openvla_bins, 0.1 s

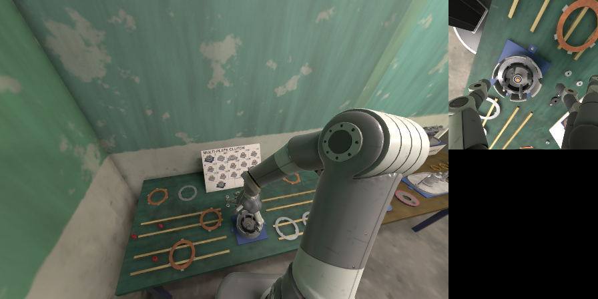R 114 331 777, 0 78 63, -61 -50 62, 135, tips 0 -79 176, 30 125 157, 0 79 179, -30 125 157. Base. Camera 865, 0 -78 -63

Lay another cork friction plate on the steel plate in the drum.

114 130 133 129 138 136 244 128 127 127 128 128 128 128 128 128 128 128 128 128 128 128
